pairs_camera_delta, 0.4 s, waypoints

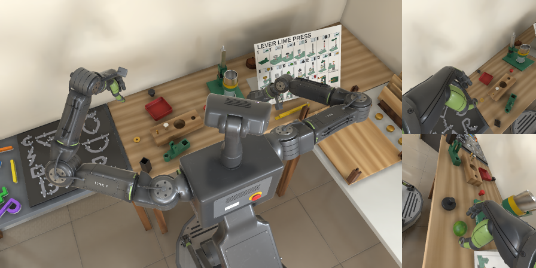R 236 -95 1574, 2 54 84, -99 -7 7, 59, tips 15 10 124, 24 84 125, 6 84 125, -10 40 66, -22 39 60. L -270 -139 1182, 28 50 82, 15 82 -55, 35, tips 16 -21 125, 21 -72 125, 5 -72 125, -13 -72 122, -27 -75 109. Base. Camera 1309, -3 -56 -83

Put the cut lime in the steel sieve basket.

R: position x=-1 y=+18 z=+31 rotation rx=-0.6 ry=+0.3 rz=-0.2 grip=-9 thumb thumb_x=+0 thumb_y=+1 thumb_z=+0 index index_x=-1 index_y=-1 index_z=+0 middle middle_x=+0 middle_y=-1 middle_z=-1 ring ring_x=+0 ring_y=+0 ring_z=+1 little little_x=+1 little_y=+0 little_z=-1 | L: position x=+0 y=+0 z=+1 rotation rx=+0.0 ry=+0.1 rz=-0.1 grip=+1 thumb thumb_x=+0 thumb_y=+0 thumb_z=+0 index index_x=+0 index_y=-1 index_z=+0 middle middle_x=+0 middle_y=+0 middle_z=+0 ring ring_x=+0 ring_y=+0 ring_z=+0 little little_x=+0 little_y=+0 little_z=+0 | base forward=+0 left=+0 turn_left=+0.0
